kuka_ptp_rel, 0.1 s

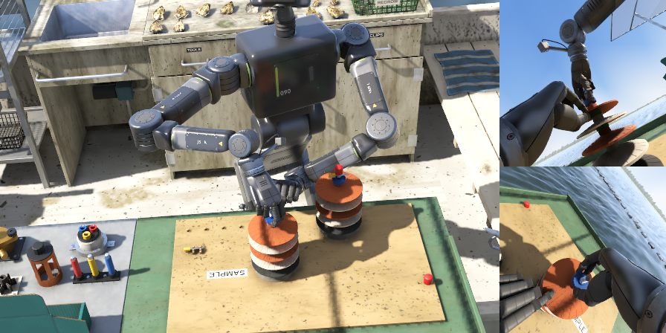R joints 88 62 -83 112 65 -68 46, 492 -258 213, 0 0 -100, 99 14 0, 27, tips 14 23 124, 25 64 125, 6 66 126, -10 41 56, -22 41 51. L joints 63 -3 -114 85 -60 -79 121, 439 -223 172, 81 -55 -21, -17 12 -98, 0, tips 15 -40 124, 16 -53 125, 7 -45 63, -10 -42 56, -22 -41 51. Torso joints 366. Base. Camera 1807 -694 1538, -74 22 -64, 34 94 -8

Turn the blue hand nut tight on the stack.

R: PTP_REL {A1 0.19, A2 -3.20, A3 -0.13, A4 -0.35, A5 -2.55, A6 -7.99, A7 10.82}
R: GRIP(12.1)
R: SET_ring({ring_x -0.9, ring_y 2.3, ring_z -1.2})
R: SET_little({little_x -0.4, little_y 1.0, little_z 0.1})
L: SET_ring({ring_x -1.0, ring_y -0.6, ring_z -0.7})
